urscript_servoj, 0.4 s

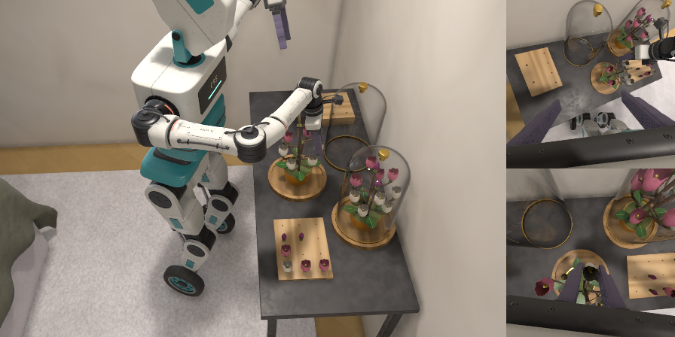R joints 93 0 -90 77 -98 86 -113, 498 76 218, 21 3 -98, 19 -98 1, 32. L joints 116 91 -59 126 126 -108 63, 280 325 445, 33 -27 -90, 18 -92 34, 128. Torso joints 385. Base. Camera 677 -1008 1336, -24 61 -75, 93 36 -1
servoj([1.6304, 0.0000, -1.5788, 1.3479, -1.7063, 1.4976, -1.9781]) # right
rq_move(192) # right
servoj([2.0260, 1.5858, -1.0256, 2.2003, 2.2047, -1.8932, 1.1025]) # left
rq_move(1) # left
set_torso([0.385])
set_base([0.000, 0.000, 0.0000])

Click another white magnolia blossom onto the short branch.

servoj([1.6113, -0.0126, -1.5914, 1.3205, -1.7066, 1.4886, -1.9925]) # right
rq_move(203) # right
servoj([2.0240, 1.5834, -1.0276, 2.1959, 2.2016, -1.8931, 1.0999]) # left
rq_move(0) # left
set_base([0.000, 0.000, 0.0002])
